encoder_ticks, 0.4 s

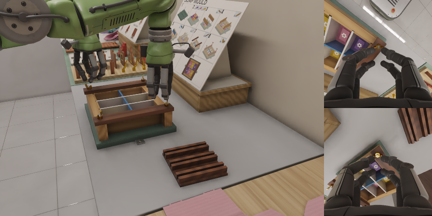R joints -11 18 40 43 136 125 -89, 593 -100 120, 0 0 -100, -56 -83 0, 13, tips 18 -15 146, 18 14 146, -18 14 146, -18 -14 146. L joints -13 -6 24 100 105 165 62, 430 120 120, 0 0 -100, -57 82 0, 12, tips 18 14 147, 18 -14 146, -18 -14 147, -18 14 147. Torso joints 788. Base. Camera 351 -714 407, 33 83 -45, 93 -37 -1
1925,2250,2498,2538,3600,3465,1039,13,18,-15,146,18,14,146,-18,14,146,-18,-14,146,1903,1980,2326,3186,3240,3924,2753,12,18,14,147,18,-14,146,-18,-14,147,-18,14,147,788,0,0,2048

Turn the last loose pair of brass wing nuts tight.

1946,2221,2563,2464,3635,3408,418,12,19,-14,146,18,14,146,-18,14,146,-18,-15,146,1912,1994,2229,3267,3240,3925,3375,12,18,14,147,18,-14,146,-18,-15,147,-18,14,147,788,0,0,2048
